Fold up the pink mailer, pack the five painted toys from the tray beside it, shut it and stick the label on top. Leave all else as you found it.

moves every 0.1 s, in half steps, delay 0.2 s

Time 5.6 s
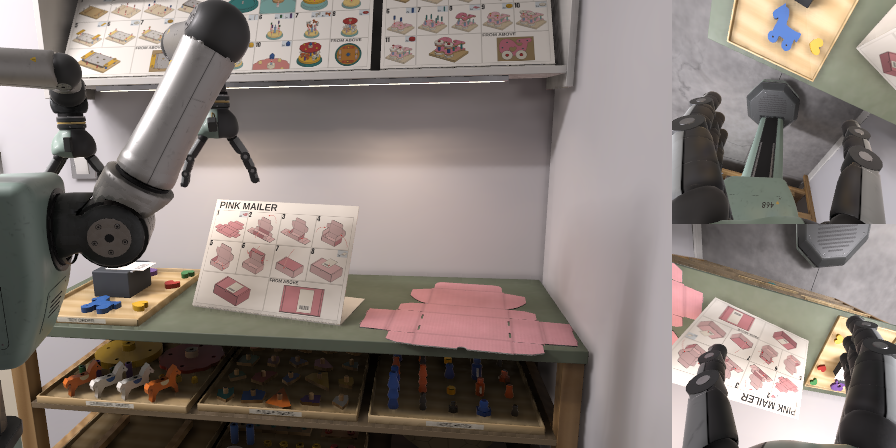C514 R434541541500600500402500481126t500425645i523574647m500574647r477574647e451477468 L350551554499600500598501518126t500576645i523426647m500426647r477426647e302482491

R497456496e500458504 L497456496e504460502
R499454497e498458504 L499456497e504460500
R499458497e500460504 L499460497e504462502
R499458497e498460504 L497458496e504462502
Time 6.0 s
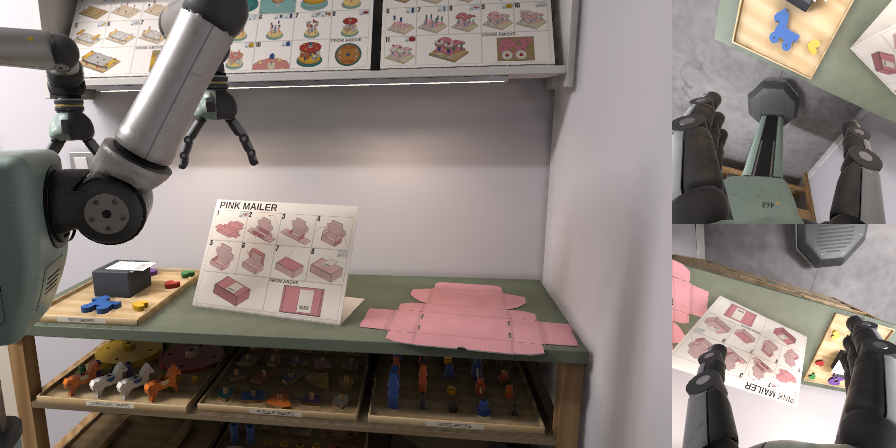C514 R434532541500600500402500481126t500425645i523574647m500574647r477574647e451468468 L350542554499600500598501518126t500576645i523426647m500426647r477426647e302473491

R497460496e498460504 L497458496e504462502
R497460496e500460504 L497460496e501462503
R497458496e500460504 L497460496e503462504
R496456498e500458504 L499456497e504460502
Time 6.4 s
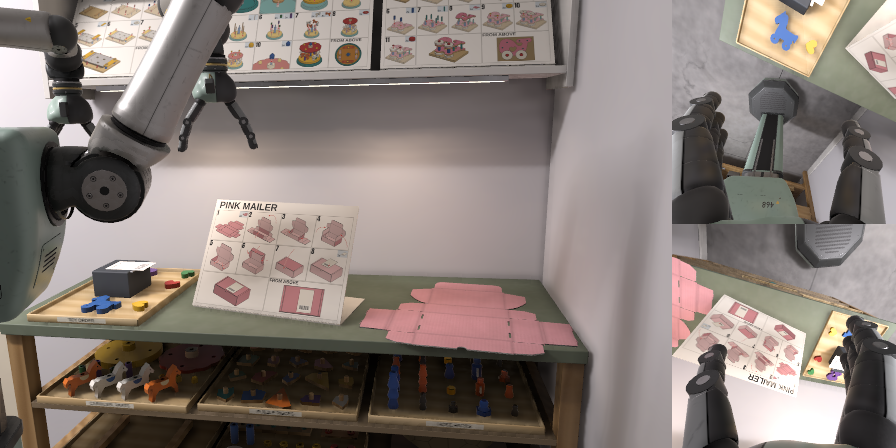C514 R434525541500600500402500481126t500425645i523574647m500574647r477574647e451459468 L350534554499600500598501518126t500576645i523426647m500426647r477426647e302464491

R497454496e498456504 L499454497e506458501
R499458497e500458504 L497458496e504460502
R499456497e500458504 L497458496e501460503
R497456496e498458504 L497456496e504460502
